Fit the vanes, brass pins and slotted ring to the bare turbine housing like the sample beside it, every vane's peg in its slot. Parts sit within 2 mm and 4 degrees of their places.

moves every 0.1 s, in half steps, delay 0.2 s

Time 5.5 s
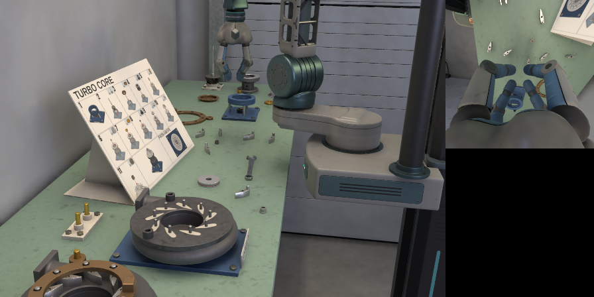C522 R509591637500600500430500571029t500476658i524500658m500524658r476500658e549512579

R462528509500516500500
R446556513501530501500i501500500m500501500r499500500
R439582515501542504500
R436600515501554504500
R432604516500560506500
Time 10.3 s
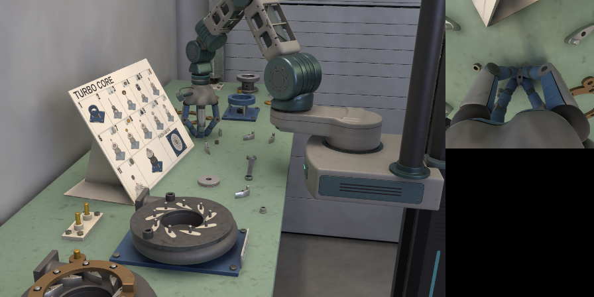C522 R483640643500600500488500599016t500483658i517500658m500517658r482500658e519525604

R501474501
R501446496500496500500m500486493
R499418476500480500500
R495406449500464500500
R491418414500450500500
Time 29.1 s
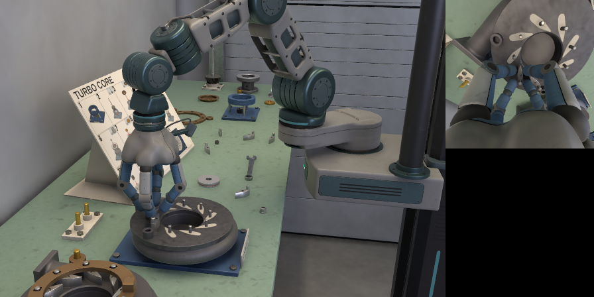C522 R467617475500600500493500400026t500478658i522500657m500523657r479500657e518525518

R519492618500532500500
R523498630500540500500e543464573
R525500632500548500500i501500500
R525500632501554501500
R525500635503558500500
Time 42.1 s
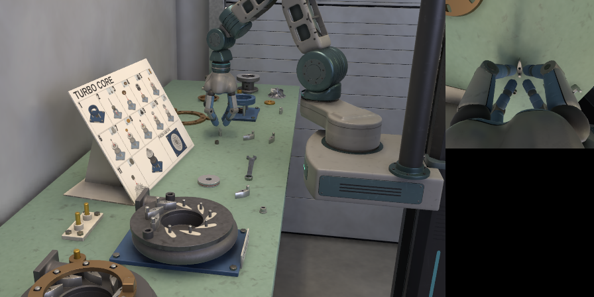C522 R499631647500600500576500435026t500477658i522500658m500522658r478500657e545519617

R499512499t500497500i503500500m500503500r496500500
R500524497
R500532497r497500500
R499530499
R500526500
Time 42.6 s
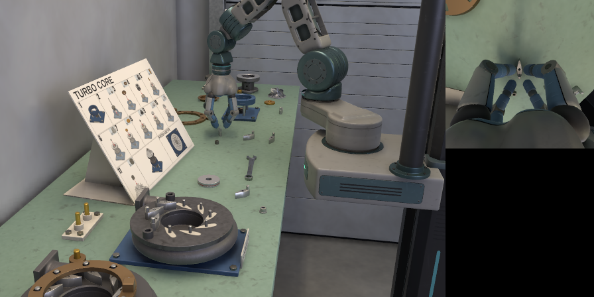C522 R499633647500600500576500435030t500475658i524500658m500524658r476500657e544519617

R500518500
hold
R500502500
hold
hold
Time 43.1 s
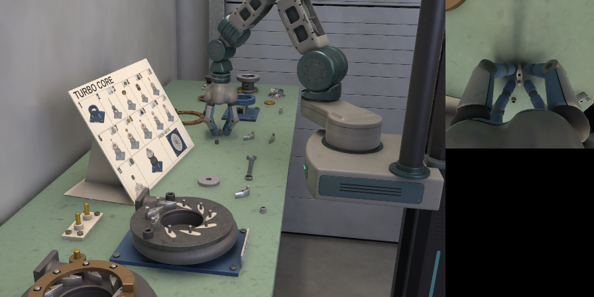C522 R499639647500600500576500435032t500474658i525500658m500525658r474500657e541521619

hold
Rt500506500i494500500m500495500r505500500
hold
Rt500506500i494500500m500495500
Rt500506500i494500500m500495500r505500500
Rt500506500i494500500m500495500r505500500
Rt500500499i499500499m500495500r505500500
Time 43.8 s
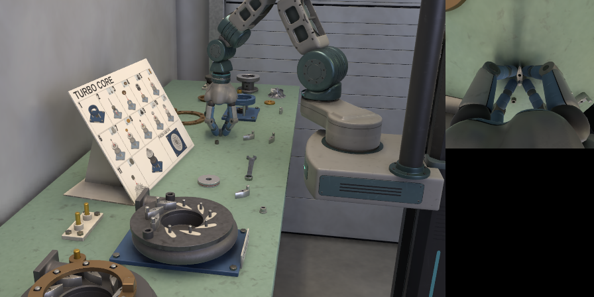C522 R499639647500600500576500435021t500481658i519500658m500520658r479500657e541521619

Rt500503498i496500498m500497498r502500499
Rt500508496i489500495m500492495r507500496
Rt500512495i484500492m500487492r512500493
Rt500512495i483500491m500485492r515500492
R500486500r514500493
R500462500500502500500
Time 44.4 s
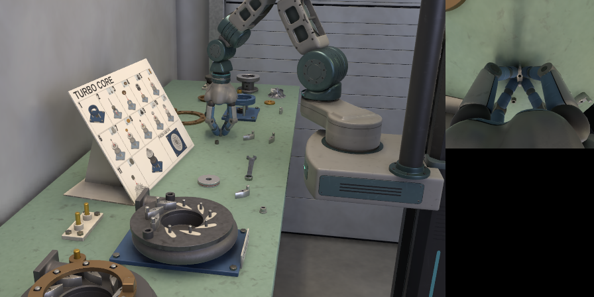C522 R499639647500600500576500435015t500483657i517500658m500517657r482500657e541521619

R499434487500508500500
R496412465500518500500
R491414433500530500500
R486432402499538499500
R485456381499544499500
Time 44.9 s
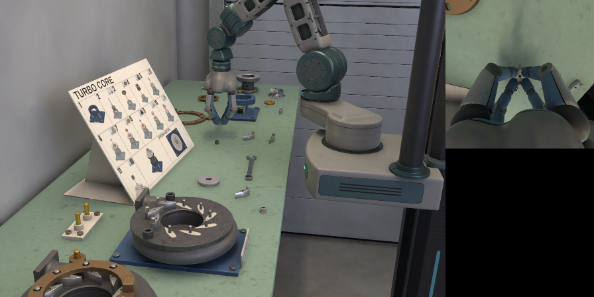C522 R499626644499600500571501430014t500484658i517500658m500517657r483500657e548517613

R484474371499548499500
R484486368499552499500
R482494367499556499500
R481500368499558499500
R482500370497562500500
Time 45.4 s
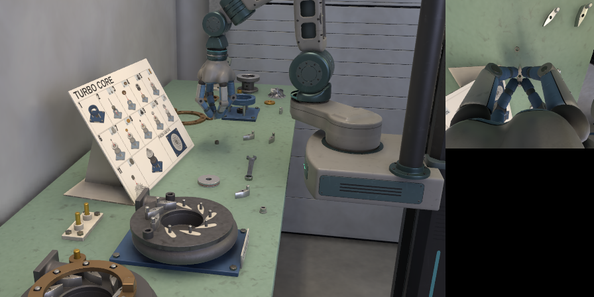C522 R495615610499600501533501406014t500484658i517500658m500517657r483500657e555512594

R482500370497564500500
R484500368497564500500
R484500368499564499500
R482500370499566499500
R482500370497566500500
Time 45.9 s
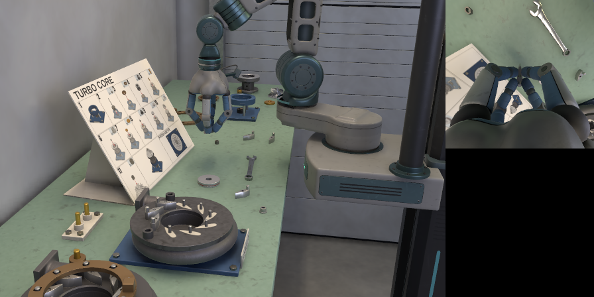C522 R491615579499600500483500401014t500484658i517500658m500517657r483500657e552512584

R482500370499564501500
R484498371499564501500
R484498371500562500500
R482498370497558500500
R482500370497556500500
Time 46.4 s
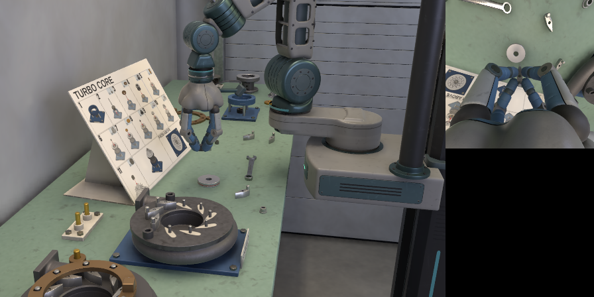C522 R486615541500600500427500431014t500484658i517500658m500517657r483500657e541512564

R482500370499552501500
R484500371500548500500m501487494r514499493
R484500374499544501500
R483500380499538501500
R487504401499528501500
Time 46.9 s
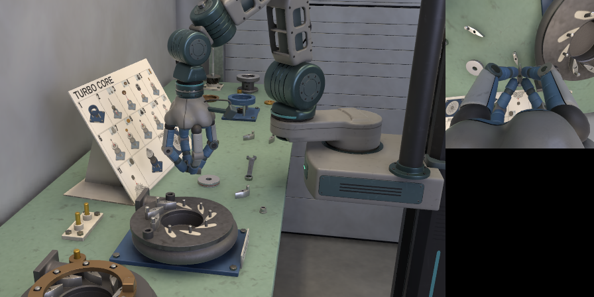C522 R483615510500600501405500469014t500484658i517500658m500517657r483500657e533513546

R491510433499516501500
R495512466499508501500
hold
hold
hold
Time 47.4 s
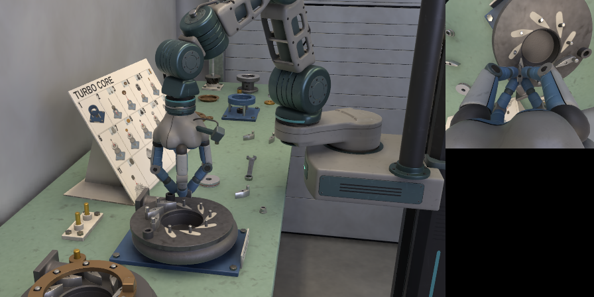C522 R480617488500600501400500491014t500484658i517500658m500517657r483500657e527517530

hold
hold
R500504500500496500500
R500508500500494500500
R500510500
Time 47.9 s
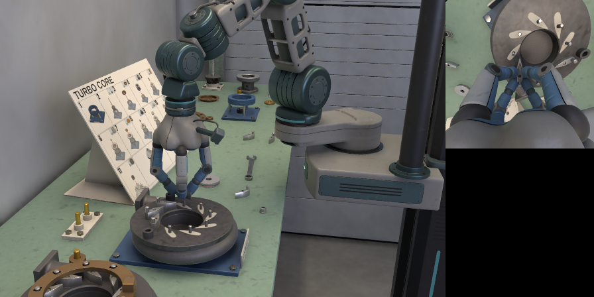C522 R480617487500600500400500490014t500484658i517500658m500517657r483500657e527517530

R501510501500498500500
R501512501
R500514500i483499492m501487494r514499493
R499516501i483499492m501487494r514499493
R499514501i483499492m501487494r514499493
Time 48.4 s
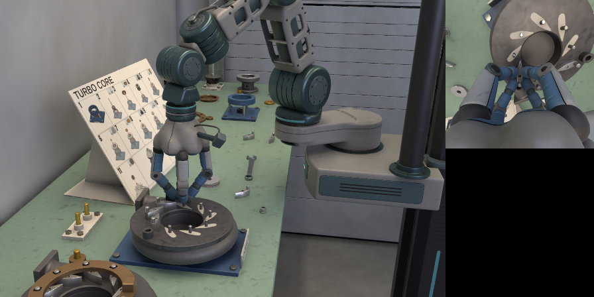C522 R480620487500600500401500487014t500484658i517500658m500517657r483500657e526518529

R499508501i483499491m501487493r514499493
Ri483499491m501487494r514499493
Ri483499491m501487494r514499493
Ri483499491m501487494r514499493
Ri483499491m501487493r514499493
Ri483499491m501487493r514499493
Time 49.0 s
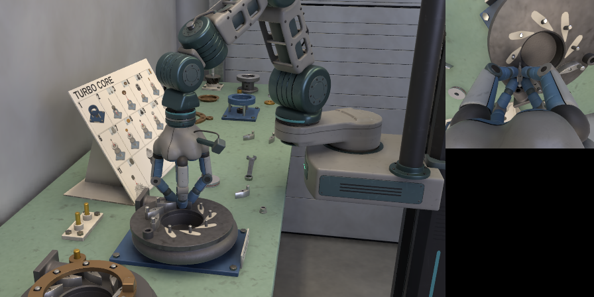C522 R480622487500600500401500487014t500484658i517500658m500517657r483500657e525518528

Ri483499491m502487493r514499493
Rt500506498i491499496m501493497r507499497
Rt500501500i501500500m500500501r501500500
Rt500498500i502500500m500502500r498500500
Rt500496500i504500500m500504500r496500500
R500502500t500496499i504500499m500504499r495500499
Rr497500499
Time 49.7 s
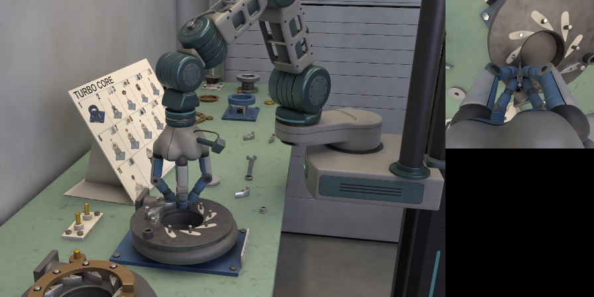C522 R480622487500600500401500488019t500481658i519500658m500519658r481500657e525518528

Rt500498500r499500500
Rt500499500
R501484501
R501454501
R507446521500504500500
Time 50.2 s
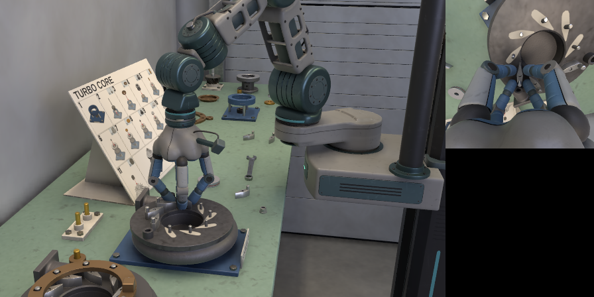C522 R480623487500600500401500488025t500478658i523500658m500522657r477500657e525518528

R518464555500512500500
R527484591500520500500
R534494612500528500500
R536500624499534499500
R538502625500538497500
